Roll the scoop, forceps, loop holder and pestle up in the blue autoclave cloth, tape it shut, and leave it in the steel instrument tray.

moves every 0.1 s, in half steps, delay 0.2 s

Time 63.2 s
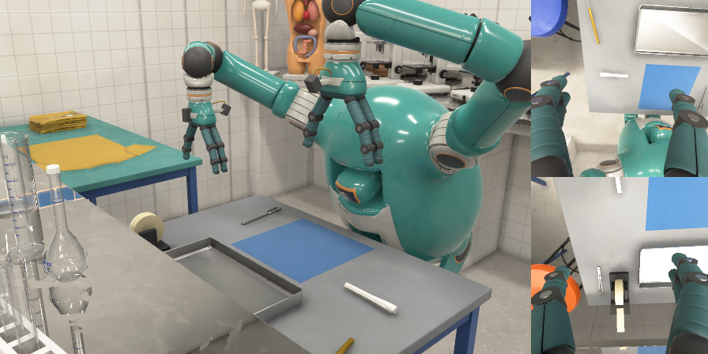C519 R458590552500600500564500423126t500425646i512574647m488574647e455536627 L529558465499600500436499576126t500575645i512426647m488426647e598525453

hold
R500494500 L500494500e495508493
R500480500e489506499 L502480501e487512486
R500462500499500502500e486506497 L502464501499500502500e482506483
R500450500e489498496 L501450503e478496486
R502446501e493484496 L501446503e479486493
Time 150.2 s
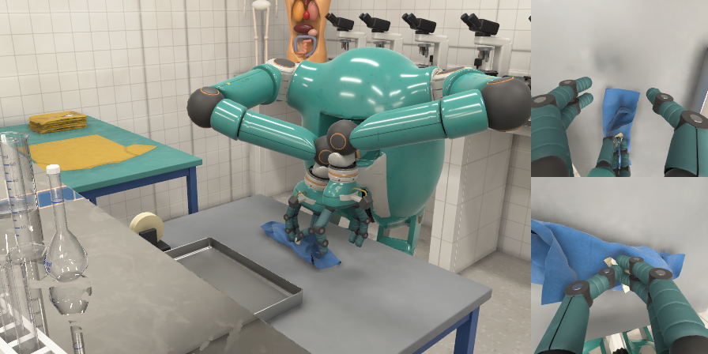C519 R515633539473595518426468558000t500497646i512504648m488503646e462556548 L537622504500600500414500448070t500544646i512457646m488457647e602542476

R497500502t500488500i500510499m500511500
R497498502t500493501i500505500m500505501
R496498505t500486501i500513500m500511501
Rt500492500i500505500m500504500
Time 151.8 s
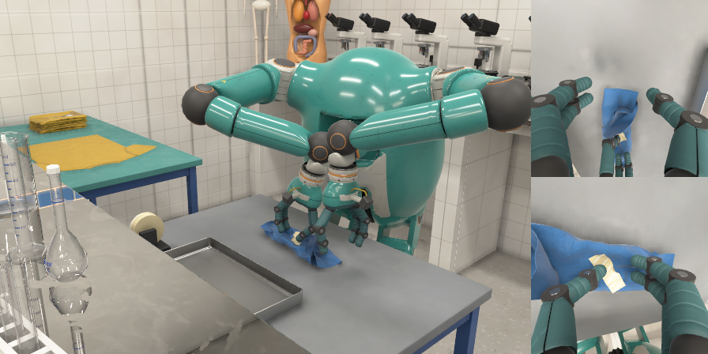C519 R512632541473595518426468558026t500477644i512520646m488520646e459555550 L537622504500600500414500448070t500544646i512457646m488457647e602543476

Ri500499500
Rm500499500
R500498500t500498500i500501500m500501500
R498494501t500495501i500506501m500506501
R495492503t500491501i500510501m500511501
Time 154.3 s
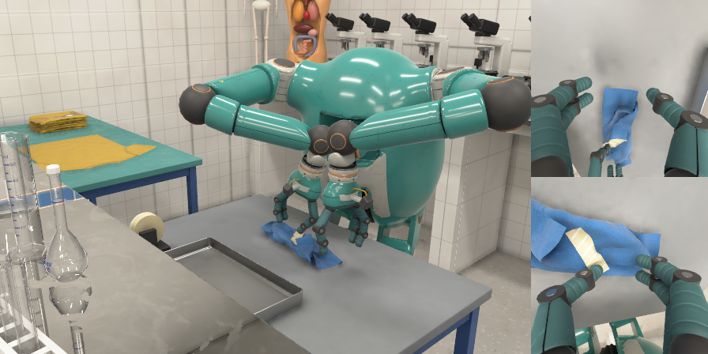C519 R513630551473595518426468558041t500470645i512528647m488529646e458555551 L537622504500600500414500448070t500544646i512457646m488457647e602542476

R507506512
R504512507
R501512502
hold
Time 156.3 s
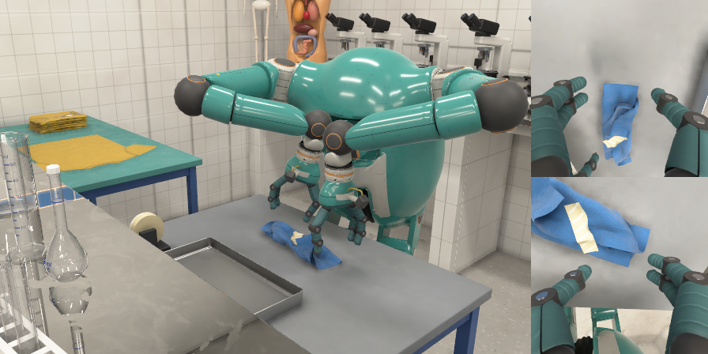C519 R511624556477597510409475533080t500451645i512548647m488548647e453550556 L534623507500600500414500448084t500551646i512450647m488450647e598543476

R484504500504444484500 L483506522
R484504500509446483500 L484504521
R481502499511444482500e467486542 L487506517
R481502499508444482500e469488546 L487508514
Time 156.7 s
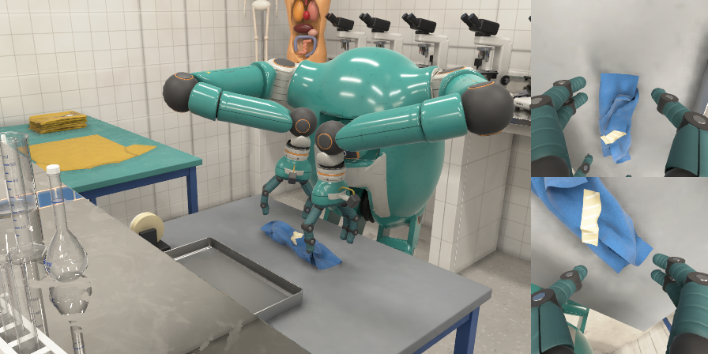C519 R508625556487599506401488489084t500449645i512550647m488550647e445549564 L530624512500600500415500447084t500551646i512450647m488450647e593545477

R483506498505448481500e470496548 L493512511
R486510499502454483500e472498544 L496512505
R488518500499464487500 L498514501
R494518501496478493500 L500512500
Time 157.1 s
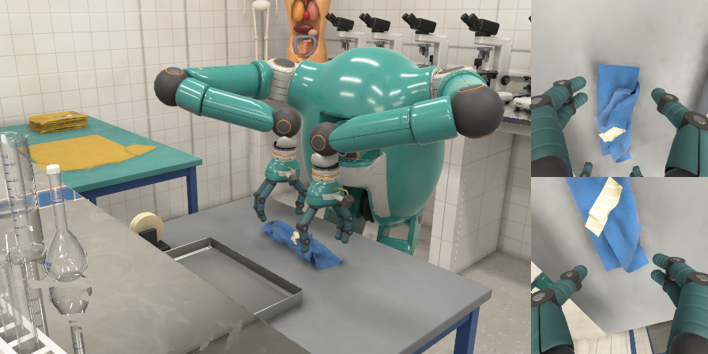C519 R504627556498600507411501454084t500449645i512550647m488550647e438548574 L529626514500600500415500447084t500551646i512450647m488450647e590547478

R497514502496490498500
R500504500
hold
hold
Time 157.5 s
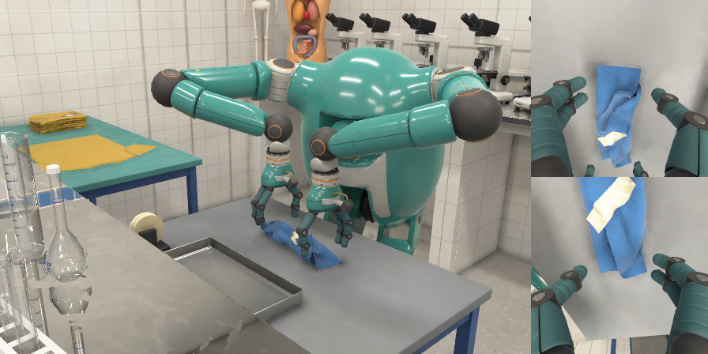C519 R504629556500600505415502448084t500449645i512550647m488550647e436549577 L529628514500600500415500447084t500551646i512450647m488450647e590548478

hold
hold
L501500502
L502498503
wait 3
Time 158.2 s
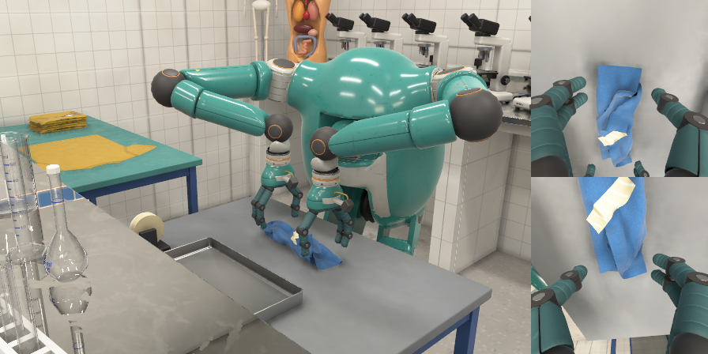C519 R504629556500600505415502448084t500449645i512550647m488550647e436549576 L529627514500600500415500447084t500551646i512450647m488450647e590547478

R500506500 L501506497
R501512502497500499500 L501510495
R501516502 L501516495
R499518503 L501518495
R498520501498500501500 L501520497
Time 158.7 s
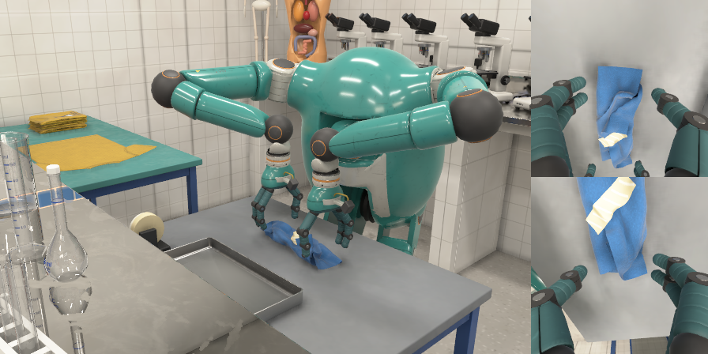C519 R504630556500600503415502448084t500449645i512550647m488550647e436551577 L529629514500600500415500447084t500551646i512450647m488450647e590549477

R500518500496500500500 L500520500
R500516500 L500518500
R501514502497500499500 L500514500
R500508500
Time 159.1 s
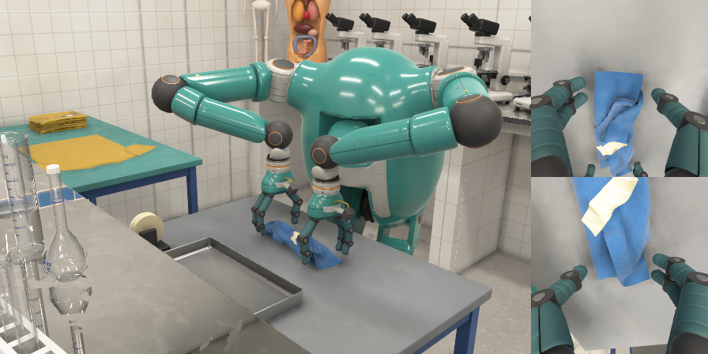C519 R504635556500600502415501448084t500449645i512550647m488550647e436554577 L529633513500600500415500448084t500551646i512450647m488450647e590551478

L500502500
hold
Rt500507500i500496500m500496500 Lt500495500i500504500m500504500
Rm500495500 Lt500494500i500505500m500505500
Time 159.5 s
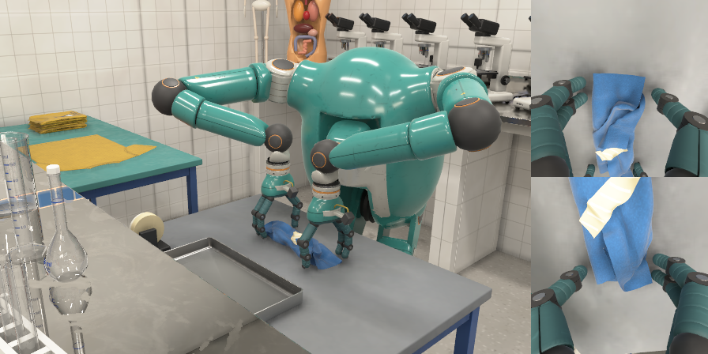C519 R504636556500600501415501448084t500449645i512550647m488550647e436555577 L529634513500600500415500448084t500551646i512450647m488450647e590552478

Ri500495500 Li500505500m500505500
Ri500495500m500495500 Lt500498500i500505500m500505500
Ri500495500m500495500 Li500505500m500505500
Rt500501500i500495500m500495500 Lt500499500i500505500m500505500
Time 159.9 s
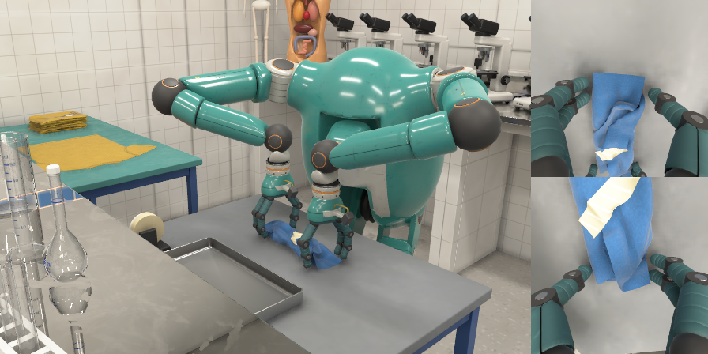C519 R504636556500600501415501448072t500455645i512545647m488545647e436555577 L529634513500600500415500447074t500546646i512455646m488455647e590552478

Rt500505500i500495500m500495500 Lt500498500i500505500m500505500
Ri500495500m500495500 Lt500496500i500505500m500505500
Rt500505500i500495500m500495500 Lt500496500i500505500m500505500
Rt500505500i500495500m500495500 Lt500495500i500505500m500505500
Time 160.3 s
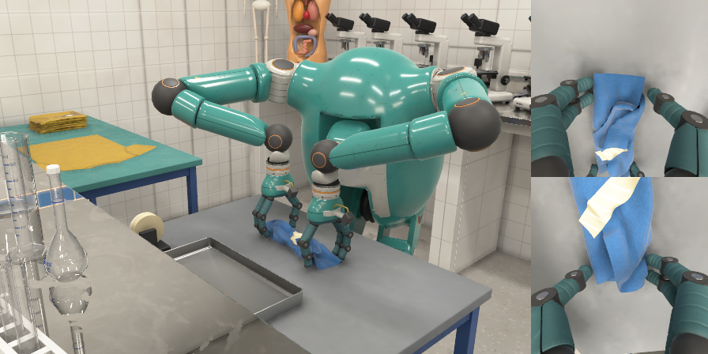C519 R504636556500600501415501448063t500459645i512539647m488539647e436555577 L529634513500600500415500447066t500544646i512461646m488461647e590552478

Rt500505500i500495500m500495500 Lt500495500i500505500m500505500
Rt500505500i500495500m500495500 Lt500495500i500505500m500505500
Rt500505500i500495500m500495500 Lt500495500i500505500m500505500
Rt500505500i500495500m500495500 Lt500495500i500505500m500505500
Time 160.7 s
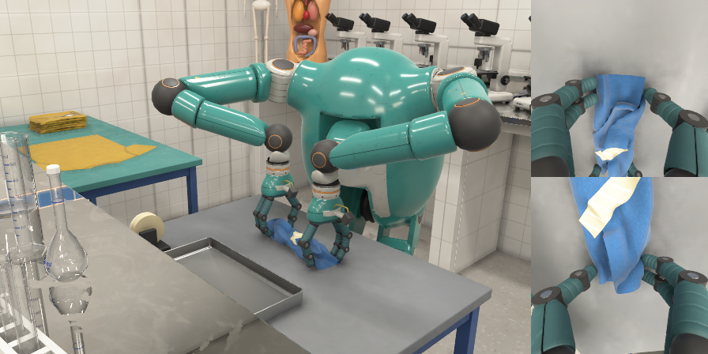C519 R504636556500600501415501448051t500465645i512533647m488533647e436555577 L529634513500600500415500447054t500538646i512467647m488466647e590552478

Rt500505500i500494500m500495500 Lt500495500i500505500m500505500
Rt500505500i500494500m500495500 Lt500495500i500505500m500505500
Rt500505500i500494500m500495500 Lt500495500i500505500m500505500
Rt500505500i500494500m500495500 Lt500495500i500505500m500505500
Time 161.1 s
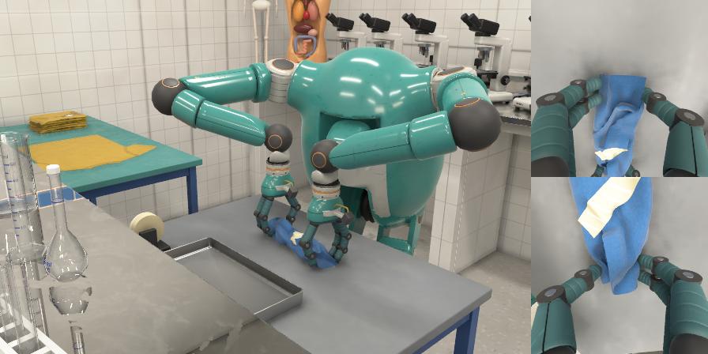C519 R504636556500600501415501448039t500471645i512527647m488528647e436555577 L529634513500600500415500447043t500532646i512472647m488472647e590552478

Rt500505500i500494500m500495500 Lt500494500i500505500m500505500
Rt500505500i500494500m500495500 Lt500494500i500505500m500505500
Rt500505500i500494500m500495500 Lt500494500i500505500m500505500
Rt500505500i500494500m500495500 Lt500494500i500505500m500505500
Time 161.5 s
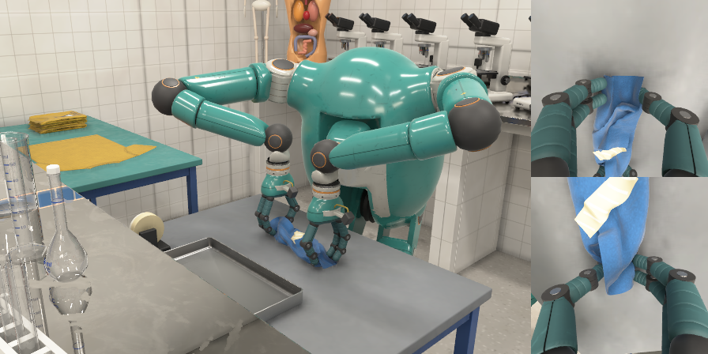C519 R504636556500600501415501448027t500477645i512521647m488522647e436555577 L529634513500600500415500447030t500525646i512478647m488478647e590552478

Rt500505500i500494499m500494500 Lt500494500i500505500m500505500
Rt500505500i500493499m500494500 Lt500494500i500505500m500505500
Rt500505500i500494500m500494500 Lt500494500i500505500m500505500
Rt500505500i500495500m500494500 Lt500494500i500505500m500506500
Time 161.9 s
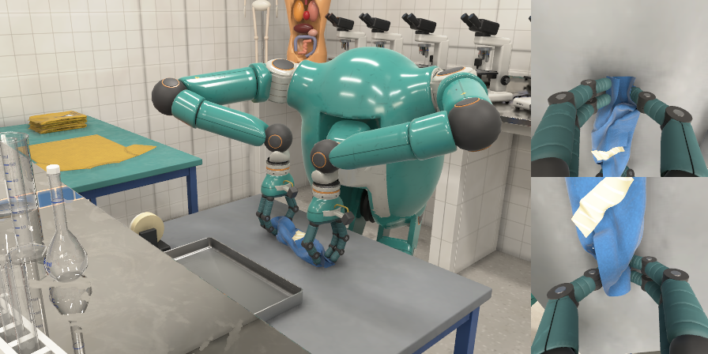C519 R504636556500600501415501448015t500482645i512515647m488515647e436555577 L529634513500600500415500447017t500518646i512484647m488484647e590552478

Rt500505500i500494500m500494500 Lt500494500i500505500m500506500
Rt500505500i500494500m500494500 Lt500494500i500505500m500506500
Rt500505500i500493500m500494500 Lt500494500i500505500m500506500
Rt500505500i500493499m500494500 Lt500494500i500505500m500506500
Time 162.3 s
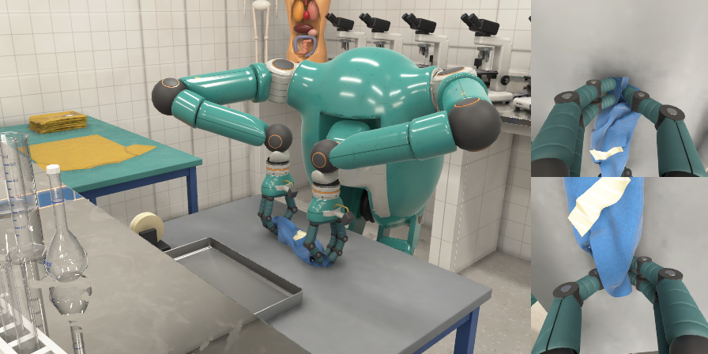C519 R504636556500600501415501448004t500488646i512509648m488509647e436555577 L529634513500600500415500447003t500510646i512490647m488490647e590552478

Rt500506500i500492499m500494500 Lt500494500i500505500m500506500
Rt500507499m500494499 Lt500494500i500506500m500507500
Rt500504498i500496498m500496498 Li500506500m500506499
Rt500509496i500492496m500492496 Lt500494497i500505498m500507497
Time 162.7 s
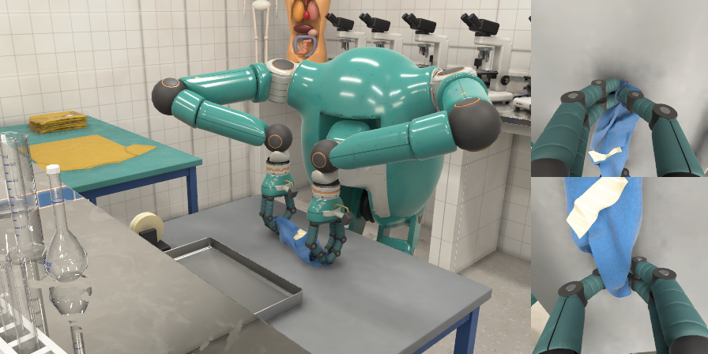C519 R504636556500600501415501448000t500490647i512506648m488505648e436555577 L529634513500600500415500447000t500506647i512493647m488494648e590552478

Rt500513494i500488495m500489495 Lt500488494i500509496m500511495
Rt500515493i500487494m500488494 Lt500484492i500512494m500514493
Ri500488495m500488495
hold
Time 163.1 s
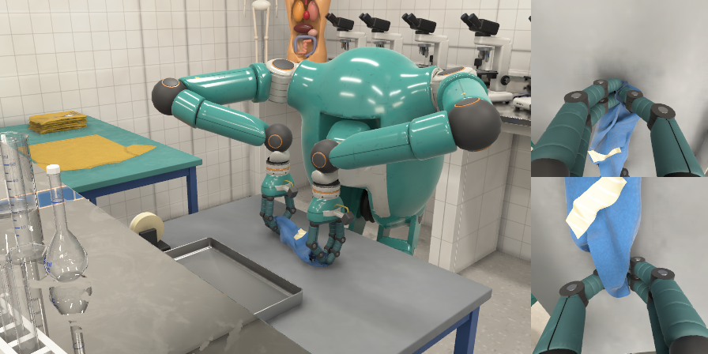C519 R504636556500600501415501448000t500491647i512504648m488504648e436555577 L529634513500600500415500447000t500506647i512495648m488495649e590552478

hold
hold
hold
hold
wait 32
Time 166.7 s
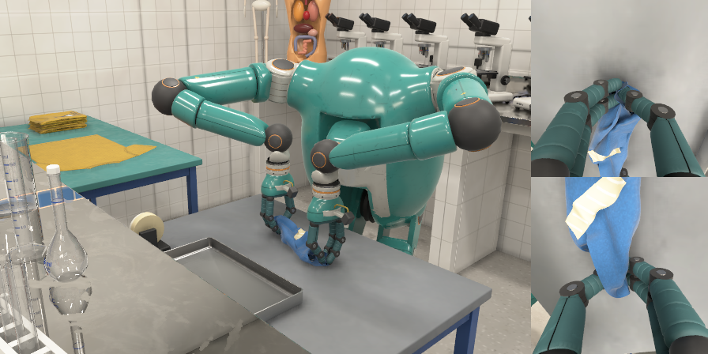C519 R504636556500600501415501448000t500491647i512503648m488504648e436555577 L529634513500600500415500447000t500506647i512495648m488495648e590552478

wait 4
R498494501 L499494498
R498486501503500501500 L500486496
R497478499504500500500 L500478496
R495474499504500500500 L498474497
R492472498504500500500 L494474494
R489474497 L492474493e498478501
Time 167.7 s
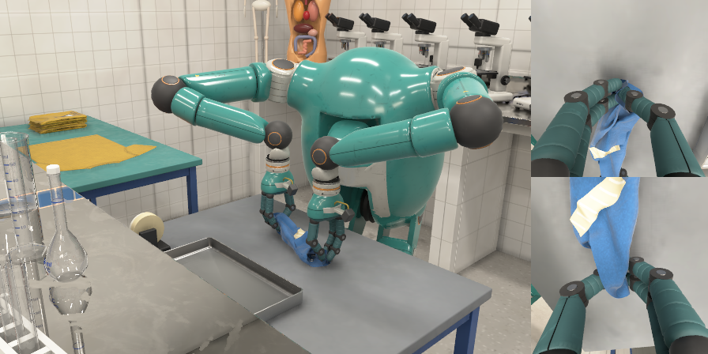C519 R504632556500600503415502448000t500491647i512503648m488504648e436552578 L529631512500600500415500447000t500506647i512495648m488495648e591549477

R487472494 L488472491
R486472492 L486472492
R487476494 L488476491
R490480494498500501500 L490480494
